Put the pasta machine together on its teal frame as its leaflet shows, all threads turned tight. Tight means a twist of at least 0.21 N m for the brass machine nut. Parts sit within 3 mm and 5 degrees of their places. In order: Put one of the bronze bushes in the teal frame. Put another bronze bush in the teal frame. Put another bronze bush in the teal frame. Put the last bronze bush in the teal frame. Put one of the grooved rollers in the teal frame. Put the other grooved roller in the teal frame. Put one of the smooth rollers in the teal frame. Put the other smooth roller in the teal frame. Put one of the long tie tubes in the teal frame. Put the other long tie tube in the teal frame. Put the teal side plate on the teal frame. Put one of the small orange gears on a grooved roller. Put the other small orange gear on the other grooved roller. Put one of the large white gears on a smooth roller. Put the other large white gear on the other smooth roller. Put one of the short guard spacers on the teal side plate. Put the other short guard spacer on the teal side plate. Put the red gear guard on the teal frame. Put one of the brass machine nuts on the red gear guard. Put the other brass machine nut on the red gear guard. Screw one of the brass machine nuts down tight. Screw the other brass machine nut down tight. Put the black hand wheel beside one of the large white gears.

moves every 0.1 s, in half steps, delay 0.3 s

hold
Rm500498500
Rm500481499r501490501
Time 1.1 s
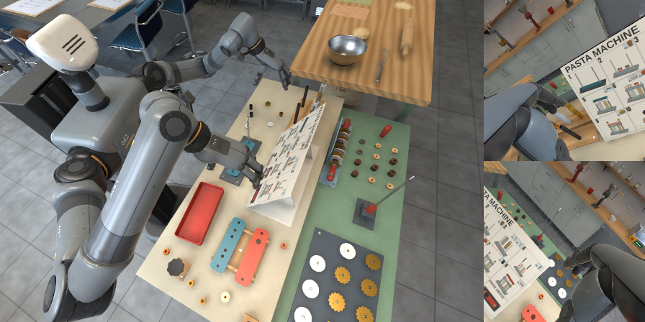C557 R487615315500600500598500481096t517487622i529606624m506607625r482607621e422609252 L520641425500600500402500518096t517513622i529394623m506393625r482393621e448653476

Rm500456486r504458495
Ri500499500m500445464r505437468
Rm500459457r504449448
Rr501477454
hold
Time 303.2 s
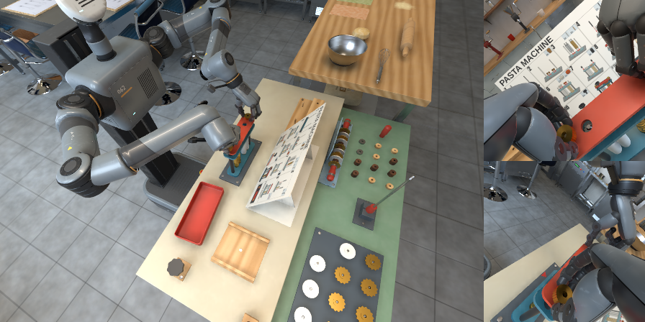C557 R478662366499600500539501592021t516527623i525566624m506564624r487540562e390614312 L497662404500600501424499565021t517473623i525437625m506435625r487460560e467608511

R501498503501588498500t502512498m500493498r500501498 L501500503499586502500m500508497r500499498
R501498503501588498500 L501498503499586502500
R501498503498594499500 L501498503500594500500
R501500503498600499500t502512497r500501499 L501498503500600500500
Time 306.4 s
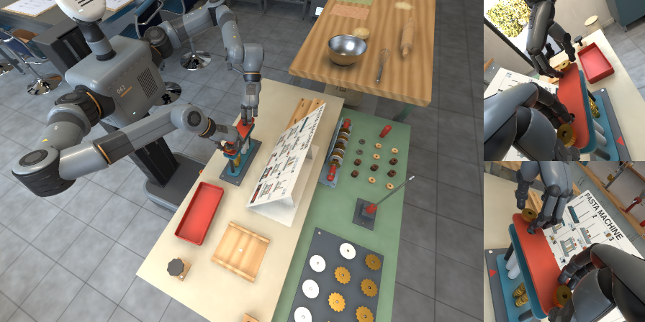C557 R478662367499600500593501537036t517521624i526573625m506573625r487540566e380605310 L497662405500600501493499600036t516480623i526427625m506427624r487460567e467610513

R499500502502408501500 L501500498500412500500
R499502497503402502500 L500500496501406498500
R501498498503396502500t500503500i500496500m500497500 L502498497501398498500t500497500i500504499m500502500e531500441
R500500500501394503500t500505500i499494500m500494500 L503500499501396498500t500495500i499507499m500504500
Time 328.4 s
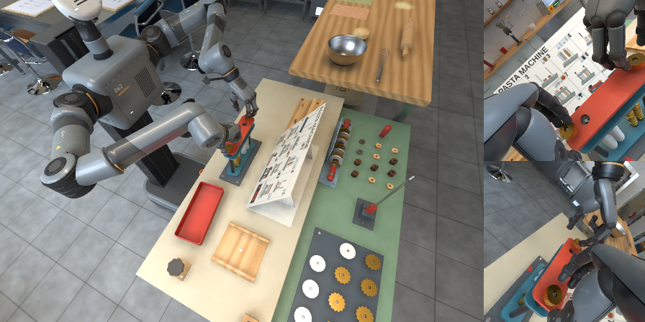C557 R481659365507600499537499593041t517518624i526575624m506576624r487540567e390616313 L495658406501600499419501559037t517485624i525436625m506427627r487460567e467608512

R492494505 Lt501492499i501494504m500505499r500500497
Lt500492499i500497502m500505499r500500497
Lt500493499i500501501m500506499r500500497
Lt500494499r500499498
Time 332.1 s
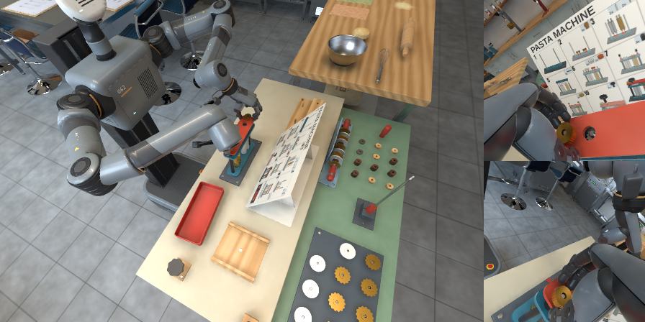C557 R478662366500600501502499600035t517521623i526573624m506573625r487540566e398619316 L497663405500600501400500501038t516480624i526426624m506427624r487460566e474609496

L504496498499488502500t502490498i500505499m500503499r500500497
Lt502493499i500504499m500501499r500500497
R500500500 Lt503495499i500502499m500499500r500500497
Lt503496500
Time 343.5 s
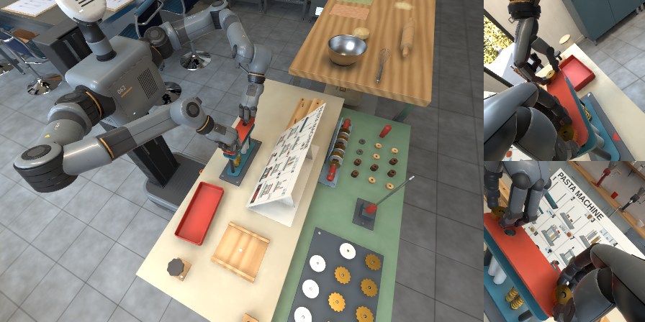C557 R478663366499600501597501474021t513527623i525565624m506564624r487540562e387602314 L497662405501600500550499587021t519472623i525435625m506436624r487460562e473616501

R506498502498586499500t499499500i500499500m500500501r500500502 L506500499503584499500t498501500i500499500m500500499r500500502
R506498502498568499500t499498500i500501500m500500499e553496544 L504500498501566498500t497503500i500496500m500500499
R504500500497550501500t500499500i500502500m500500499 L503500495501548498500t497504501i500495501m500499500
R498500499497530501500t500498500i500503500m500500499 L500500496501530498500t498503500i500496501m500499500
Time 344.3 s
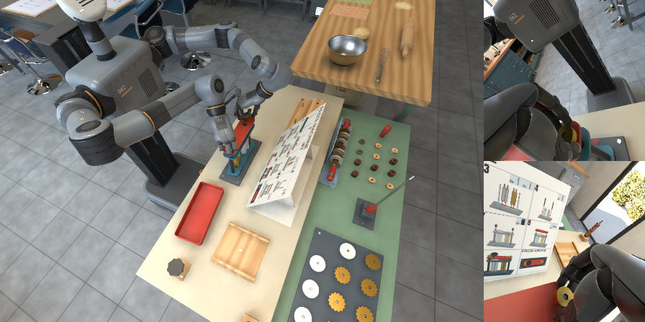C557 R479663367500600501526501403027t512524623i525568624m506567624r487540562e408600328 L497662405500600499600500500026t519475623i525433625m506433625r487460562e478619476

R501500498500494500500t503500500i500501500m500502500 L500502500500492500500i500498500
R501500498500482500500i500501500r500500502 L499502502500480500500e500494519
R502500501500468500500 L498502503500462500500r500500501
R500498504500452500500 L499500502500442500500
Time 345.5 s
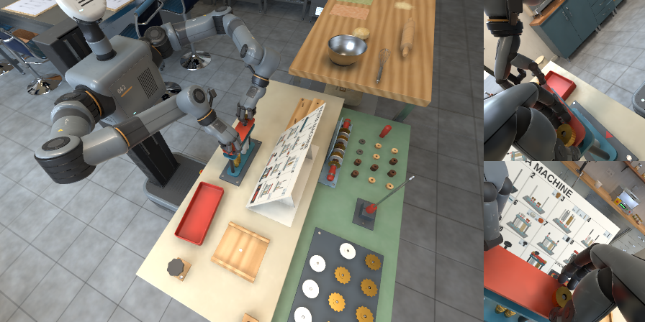C557 R479662367499600500592501461036t516521623i526573625m506574624r487540566e387602314 L497662405501600501546499589036t517479623i526427625m506427625r487460567e471613506

R500500500502428501500 L499498497497412501500
R500500500502428501500 L501500498497414501500
R501500498503428499500 L501500498498414499500
R501500498501432498500 L501500498499418497500
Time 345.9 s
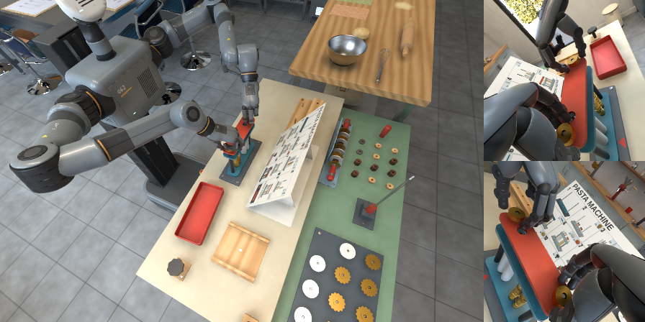C557 R478662367500600500598500521036t516521623i526573625m506574624r487540566e380602311 L497662405500600501476499597036t517479623i526427625m506427625r487460567e465608514

R498498499500438500500t500502500i500497500m500499500 L502500497499426497500t500498500i500502500m500502500
R498498499500450500500i500499500 L501500498501442498500t500497500e518498469
R500500500502464501500t501511498i500494499m500495499r500500499 L500498500501460498500t501488498i500506499m500506498r500500498
R499500502500482500500t500502501i500499500m500497501r500500501 L500498500501478498500t500499500i500501500m500501500r500500501
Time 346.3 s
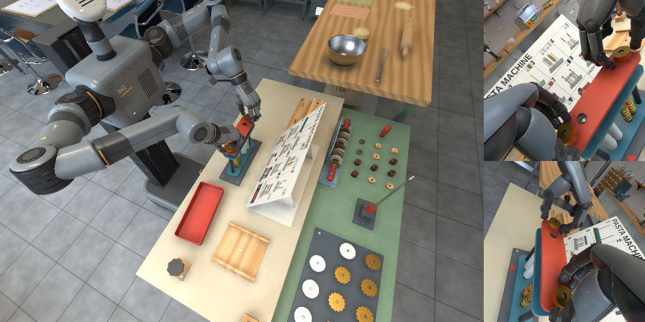C557 R478662367500600500575499567036t516521623i526573625m506574624r487540566e382605311 L497662405500600500424500564036t517479623i526427625m506427625r487460567e468609511

Rt501507499i500495499m500497499r500500499 Lt501491498i500505499m500505499r500500499
Rt502516496i499492498m500494498r500500497 Lt501483496i499508498m500508498r500500497
Rt500498500i500499500m500498500r500500501 Lt501483495r500500497
Ri500503501m500498502r500500502 Lt502479493i499510498m500508497r500500497
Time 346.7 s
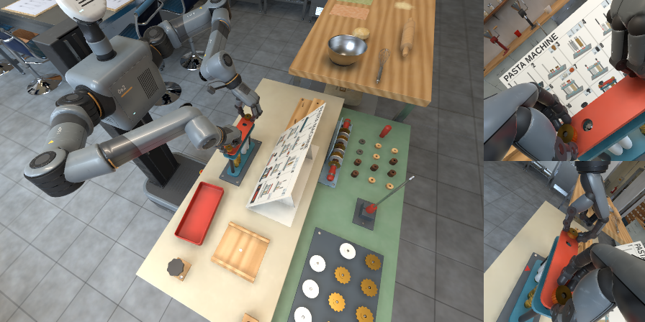C557 R478662367501600501558499581028t517525623i526569624m506570624r487540567e384607311 L497662404501600500409501542027t517474623i526431624m506431624r487460566e469609507

Rt501503500i500501500m500501501r500500502 Lt503476491i499511497m500510496r500500497
Rt502516496i500494498m500496498r500501498 Lt503474491i499513497m500512496
Rt503527491i499487496m500490495r500500497 Li499514496r500500497
Rt503529490i499487497m500489496r500500497 Lm500512496r500500497
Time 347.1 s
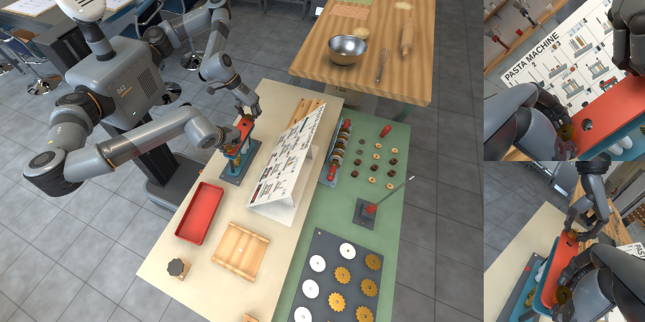C557 R478662367501600501558499581027t516524623i525568624m506567625r487540567e384607311 L497662405501600500409501542021t517471622i525434624m506434623r487460563e469609507

Rm500489496r500500497 Li499513496
R503500502500510500500r500500497 L502500501499510502500
R503500502500524500500i499488496r500500497 L502500501499524502500t504473490r500499499
R504500500499542502500r500500497e481474500 L500500500500542500500
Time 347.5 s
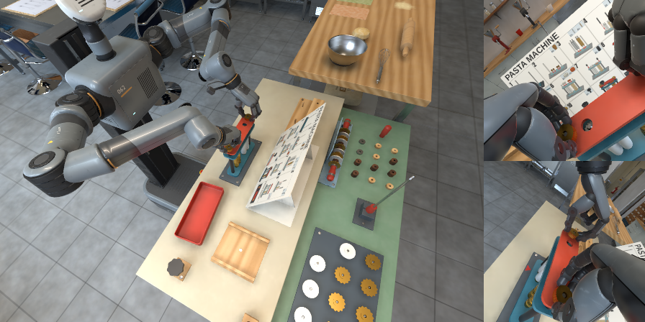C557 R478662367500600501558499581020t516528623i525565624m506565623r487540564e384607311 L497662404501600500409501542020t517471623i525435624m506435624r487460559e469609507

R504500500499558502500 L500500500500558500500
R504500500500570500500t507528489r500501497 L498500499500570500500t500474490r500499499
R504500500499578497500 L500500500500576500500
R503500502499576497500t511528490 L502500501500576500500
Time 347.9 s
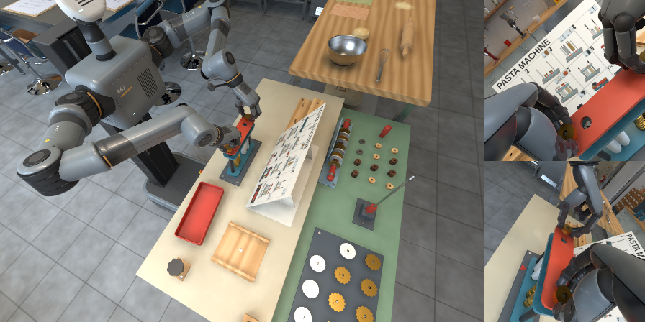C557 R478662367499600500575501566020t513528623i525564624m506565623r487540560e381603311 L497662405501600500422500562019t520471623i525434624m506435624r487459558e467609512

R503500502499572497500t513528490r500501499 L502500501500570500500t495476491m500512495r500499499
R506500499499558497500 L503500502500556500500e504498493
R505500496500542500500t509525491i499491497m500489496r500501499 L502500501500540500500t496479492i499510497m500512495
R505500496500524500500t504512497i500497499m500495498 L502500501500524500500t496491497i500505499m500506498
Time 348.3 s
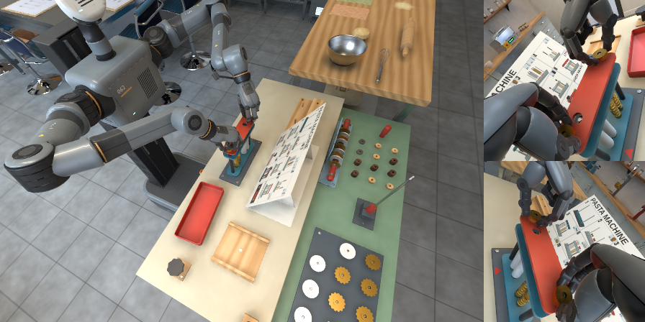C557 R478662367499600501599500517019t512529622i525563623m506566624r487541557e381601312 L496662405501600500466500594017t524468622i525436624m506435624r487458557e465608514

Rt500499500i500501500m500499500r500499501 Lt501501500i500497501m500501500r500501501
Ri500502500m500501500r500499501 Lt501502500i500496501m500499500
R503500492500504500500t501499500i500503500m500501500 Lt500503500i500496500
R502500497t501500500i500502500m500503500 Lt499503500i500497500m500498499
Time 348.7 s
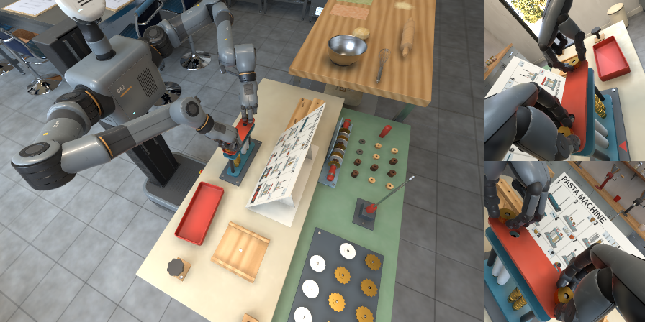C557 R478662368500600501600500492021t512528623i525562623m506567624r486543557e383601313 L496662405501600499491501600016t524468622i525438623m506434624r486457556e466608513

R502500501t500498500i500503500m500504500 Lt498504500i500496500m500497500
Rt503495500i501506501m500504500r500499504 Lt494508501i500495501m500495500r500501504
Rt504495500r500499505 Lt492509501i500495500r500501505
Rt504496501m500502501r500499506 Lt494505501r500501505
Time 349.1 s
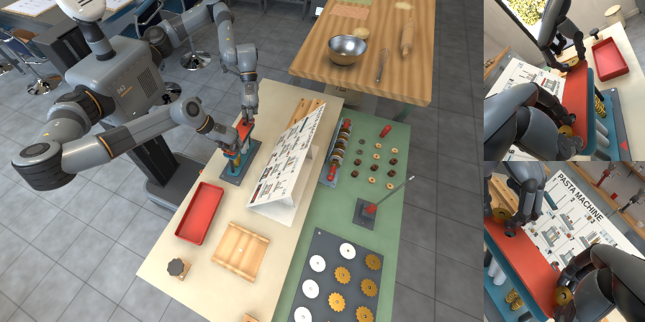C557 R478662367500600501600500490026t512524623i525566623m506569624r487542557e383601313 L496662405501600499492501600023t526472622i525433624m506432624r487458557e466608513

Rt502499501r500500505 Li500498500r500501506
Rt501501500i500501500r500500504 Lt498500500
Lr500500503
Rt500501500i500501500
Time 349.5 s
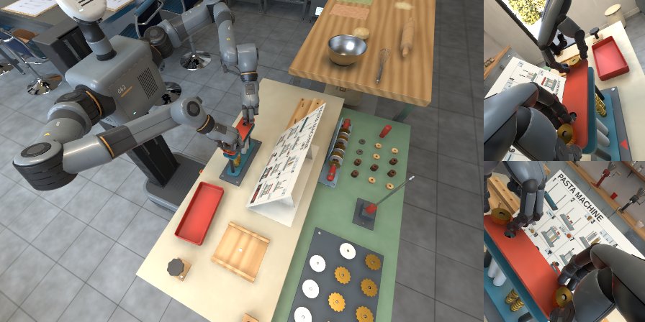C557 R479662367500600501600500490036t516519623i526572624m506573624r487540563e383601313 L497662405501600499491501600036t518480624i526428624m506427624r487459562e466608513

hold
Rt500499500i500502500m500501500
R498492499t500493500i501507500m500507500 L500488500
R498482499t500488500i501512500m500512500 L500472500
R498474499500502500500t500485500i501515500m500515500 L501468506500492500500
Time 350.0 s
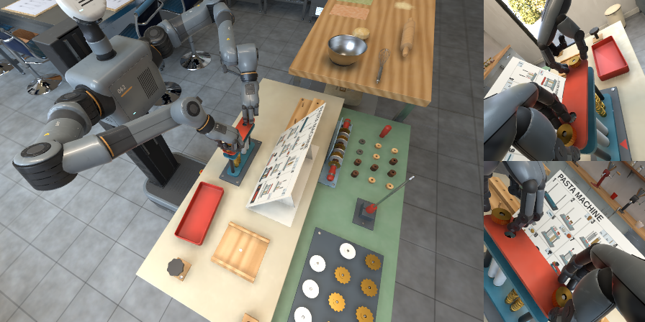C557 R479662367500600501600500490036t517520624i526573624m506573625r487540566e383601313 L497662405501600500491501600036t517479623i526427624m506427624r487460566e466608513

R496468495500506500500 L502476511500480500500
R489474476500510500500 L505480522500472500500
R479488455499512502500 L507480533502468501500
R469504434500512500500e444498487 L511480545502466501500
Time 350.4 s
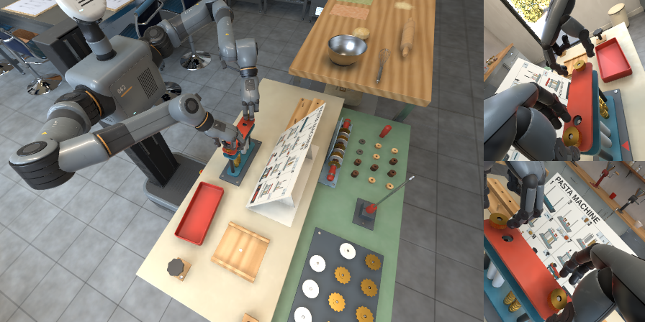C557 R478657367500600501599500488066t517506624i527588625m506588625r487540566e382599313 L497657406501600500484501599036t517479623i526427624m506427624r487460566e465606515

R461518420500510500500e432502484 L515482555500466500500e461482539
R459524416 L515484565501466498500
R457532412500502500500 L520484572501466498500
R458536411500502500500 L522488576500466500500
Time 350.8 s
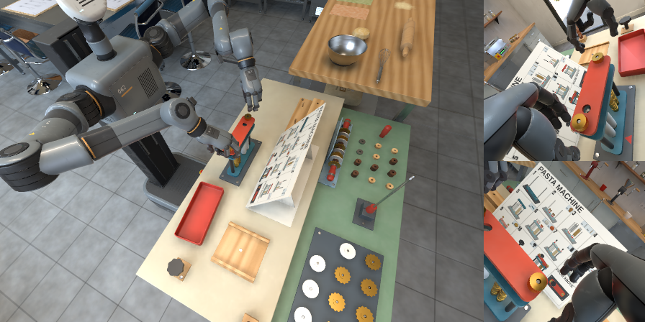C557 R472657353500600501598500480069t517504624i528590624m506590625r487540566e370599310 L500653416500600500460500592036t517479623i526427624m506427624r487460566e458603522

R457538412499502502500 L521488578502466501500
R458538413499502502500 L521486578502466501500
R460538412500502500500 L522486576500466500500
R458538411500504500500 L520486575500466500500
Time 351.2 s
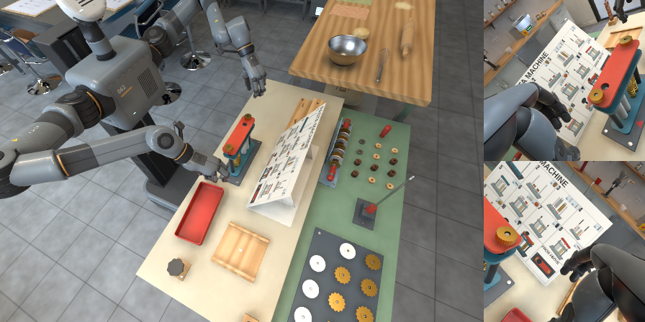C557 R462665334500600500598500478069t517504624i528590624m506590625r487540566e354602308 L504649432501600501437500578036t517479623i526427624m506427624r487460566e447601532

R457538412500506500500 L520486575502466501500
R458538411500506500500 L520488572502468501500
R460538412500508500500 L518490564500472500500
R458538413499512502500 L515492550501478498500
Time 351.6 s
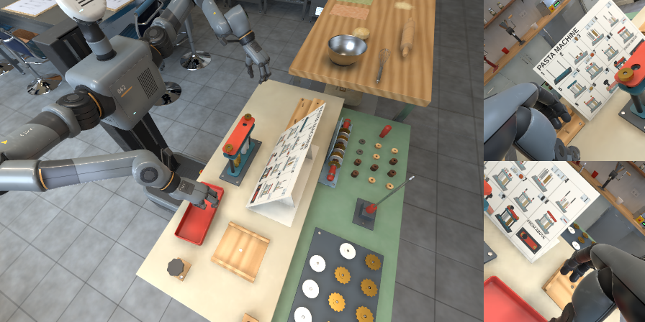C557 R453673314500600501597500476069t517504624i528590624m506590625r487540566e342604310 L509646449500600500419500559036t517479623i526427624m506427624r487460566e436600538

R458538413499516502500 L510494535501484498500
R460538412500516500500 L504496519502490501500
R460540412500516500500
R461538417500514500500 L500500500
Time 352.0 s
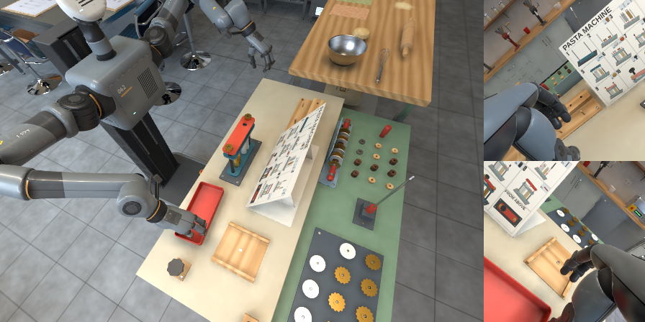C557 R444682295499600500595501468069t517504624i528590624m506590625r487540566e336604311 L512644461501600501410501544036t517479623i526427624m506427624r487460566e430599540

R462536423500510500500
R470526440
R480518458497502501500
R489508476497502501500
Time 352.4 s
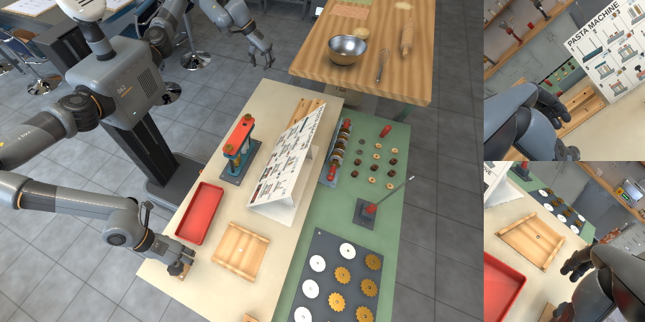C557 R435690277500600501591501458069t517504624i528590624m506590625r487540566e335605311 L512644461500600501409500542036t517479623i526427624m506427624r487460566e430599540

R495502492
hold
hold
R502510501
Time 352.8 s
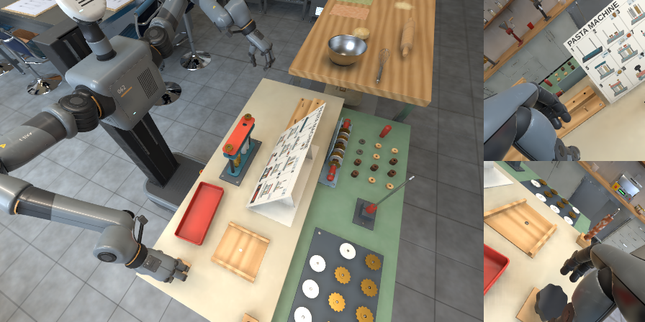C557 R432693271499600500590501457069t517504624i528590624m506590625r487540566e335606311 L512644461500600501409500542036t517479623i526427624m506427624r487460566e430599540

R502520501t500504500i500496500m500497500
R500524500t500506500i499494500m500495500
R499522502
R499520502501502498500t500505500i499494500m500495500
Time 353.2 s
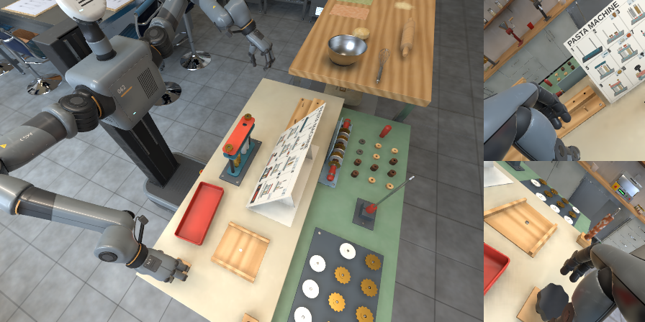C557 R433695271499600500590501457068t517505624i527589624m506589625r487540566e336606311 L512644462500600501409500542036t517479623i526427624m506427624r487460566e430599540

R500518500t500501500i500499500m500499500
R500512500500500500500t500506500i500497500m500497499r500500499
Rt501500500i500499500m500499500r500500501
Rt500505500i500496500m500497500r500500499
